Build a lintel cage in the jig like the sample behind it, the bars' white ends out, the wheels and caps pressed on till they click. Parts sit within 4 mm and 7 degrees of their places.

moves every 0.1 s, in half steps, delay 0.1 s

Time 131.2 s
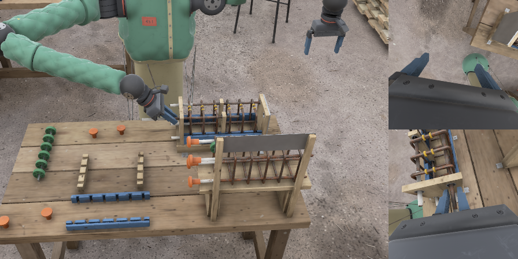C543 R484750537567574506508500400019e328683568 L623707590500600500401500487110e647666714

R460498499
R438498497
R422498498
R416498496e445514539
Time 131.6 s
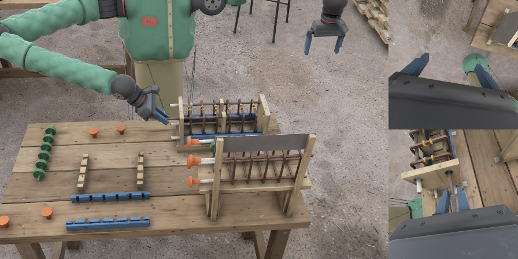C543 R474750537568574505508500400019e321686572 L623707590500600500401500487110e647666714

R420498496
R442498497
R464500499
R480498500
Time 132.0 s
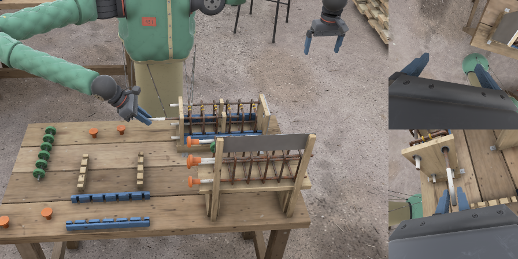C543 R459751535568573505508500400019e308688582 L623707590500600500401500487110e647666714

R488498500
R494496502
hold
R498496502498500500481
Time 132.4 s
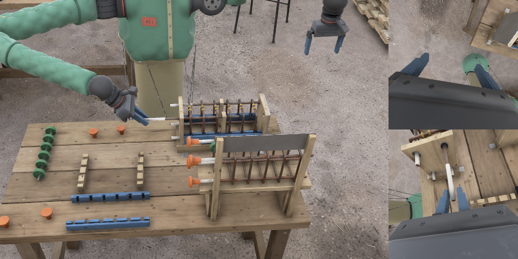C543 R457751535568574506508500400019e306689583 L623707590500600500401500487110e647666714

hold
R498498502500500500500
hold
hold
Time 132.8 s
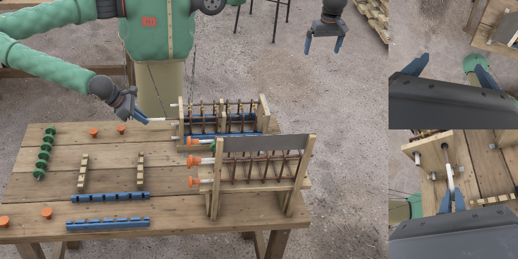C543 R457751535567574505508500400009e306689583 L623707590500600500401500487110e647666714

hold
R500498502
R516498504
R536498503
R558498505
R572498507e565484451
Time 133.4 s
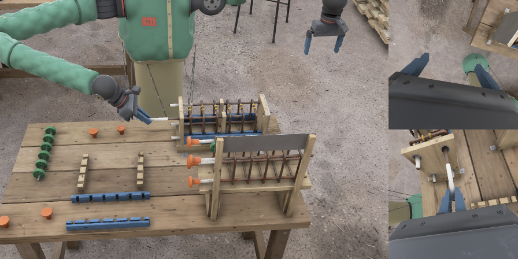C543 R461751536567574505508500400009e309688581 L623707590500600500401500487110e647666714

R572498509
R566496507
R552496505
R544496505
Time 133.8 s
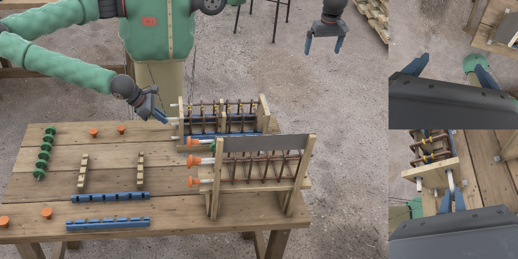C543 R477751537567574505508500400009e322685572 L623708590500600500401500487110e647666714

R528498503
R516498504
R506496502
R504496502
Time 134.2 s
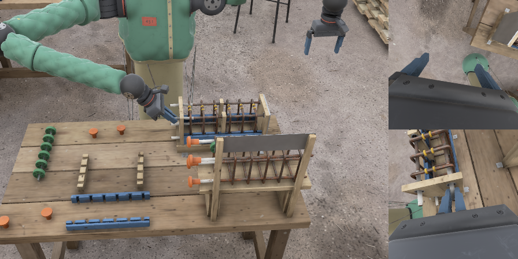C543 R484751537567574505508500400009e328684568 L623707590500600500401500487110e647666714

hold
hold
hold
R498498502500500500500
hold
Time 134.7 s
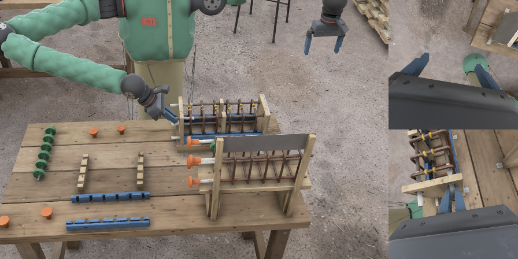C543 R484751537567574505508500400009e328683568 L623707590500600500401500487110e647666714

hold
hold
R498498502
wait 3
R498498502500500500517
hold
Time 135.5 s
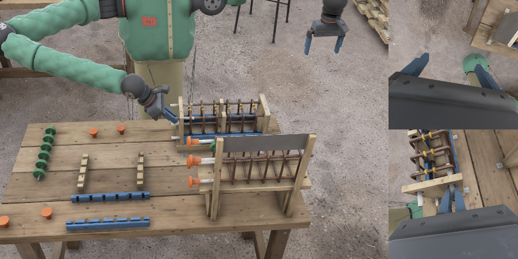C543 R484751537567574505508500400009e328683568 L623707590500600500401500487110e647666714

hold
hold
R494494502
R488486502500500498500
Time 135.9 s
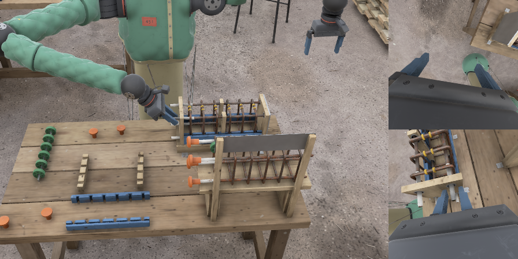C543 R485751537567574506508500400026e328684568 L623707590500600500401500487110e647666714

R474478501500500498506
R450476501498500502500
R428476505498500506500
R412484510500500510500e447488539
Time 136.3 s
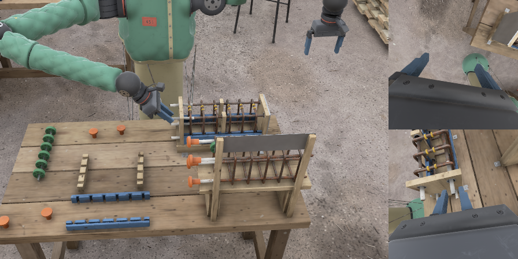C543 R479747537566575505508500400032e323683571 L623707590500600500401500487110e647666714

R402494514500500514500
R396504516498500518500
R396512516498500520500
R394512516498500520500e451496547
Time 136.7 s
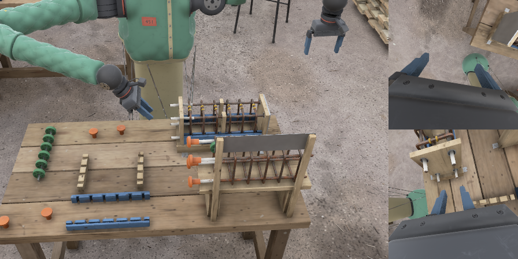C543 R458746540559581504508500400032e309681582 L623707590500600500401500487110e647666714

R392514518498500520500e453494549
R392514520498500520500e453496551
R390516520498500522500
R392514518498500522500
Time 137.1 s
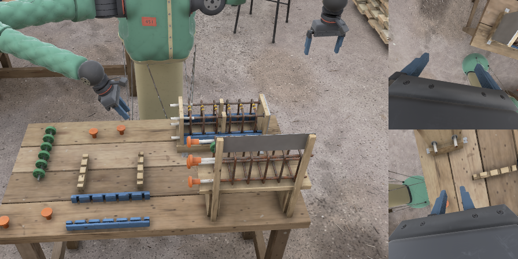C543 R435749543547588503507500400032e297680595 L623707590500600500401500487110e647666714

R390514518500500522500
R390514518498500520500e459512555
R394514518498500520500e461508555
R392514518498500522500e465512553
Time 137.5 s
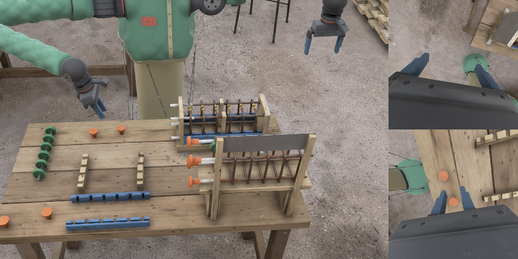C543 R412753547532595502507499400032e285683609 L623707590500600500401500487110e647666714

R390514518498500522500e467516555
R392514518498500520500
R392514516498500520500
R392518516500500520500
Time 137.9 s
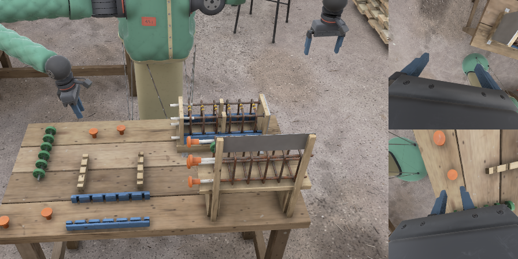C543 R389756551518598501507499400032e276687623 L623707590500600500401500487110e647666714

R400522514500500518500
R410528512498500516500
R426530507498500512500
R442532503500500508500
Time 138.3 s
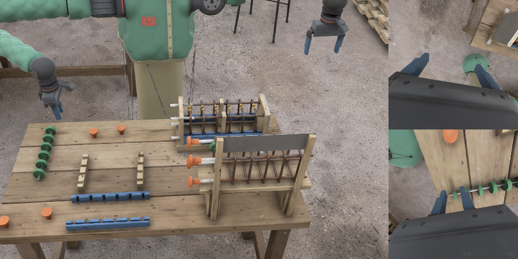C543 R367762554505600500507500400032e270694637 L623707590500600500401500487110e647666714

R454532503e494504518
R470526503500500502500e496504508
R482514500498500502500e498504504
R490508502
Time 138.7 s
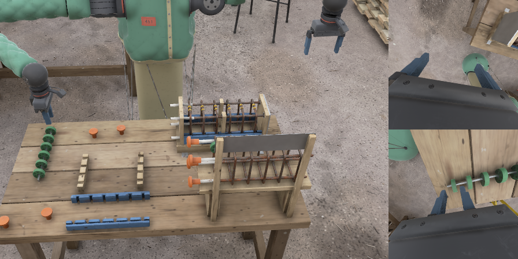C543 R357768554502600500507500400032e268697643 L623707590500600500401500487110e647666714

R496502502
hold
hold
hold
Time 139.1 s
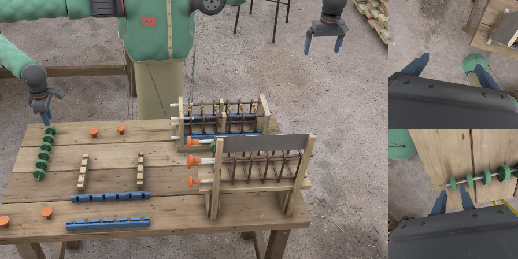C543 R356770554501600500507500400032e267698644 L623707590500600500401500487110e647666714

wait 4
R500510500
R498522500
R498532500
R496536500500500502500
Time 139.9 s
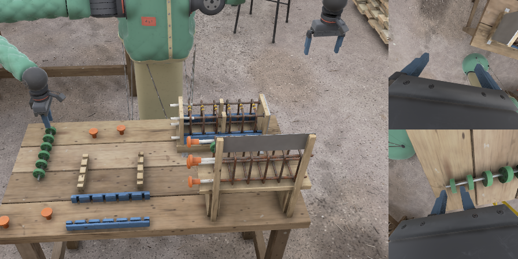C543 R356773554501600500507500400032e268698643 L623707590500600500401500487110e647666714

R496532502
R498520502
R498510502
hold
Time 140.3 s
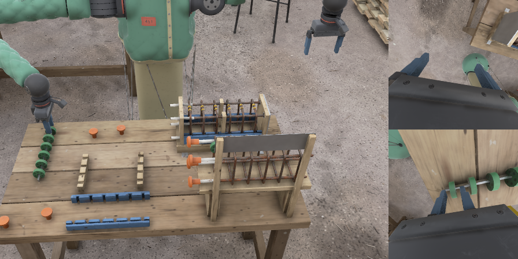C543 R355780554500600500507500400032e268699642 L623707590500600500401500487110e647666714

hold
R500498500500498500468
hold
R498498502500500500500
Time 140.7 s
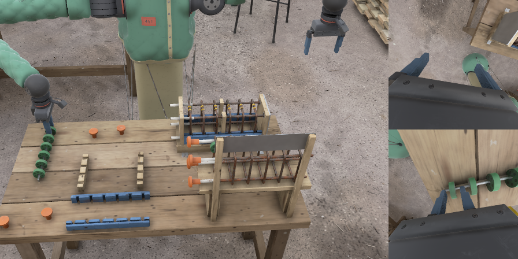C543 R355780554500600500508500400032e268699641 L623707590500600500401500487110e647666714

hold
hold
hold
R500496502
R500482502
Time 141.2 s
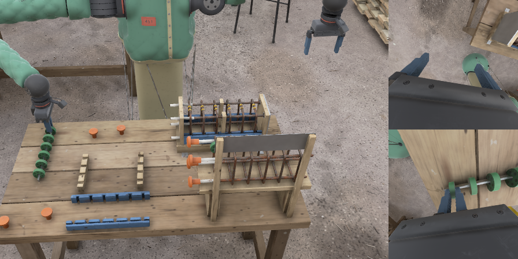C543 R355780554500600500508500400012e268699642 L623707590500600500401500487110e647666714

R502466502
R514450500
R530440499
R554442499e517466454
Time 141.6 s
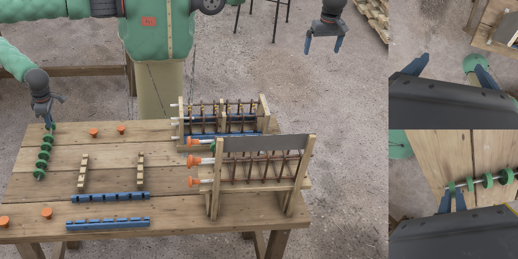C543 R358772554500600500508500400012e268698642 L623707590500600500401500487110e647666714

R574446497e527456433
R588452496e536452419
R596460498
R600462498
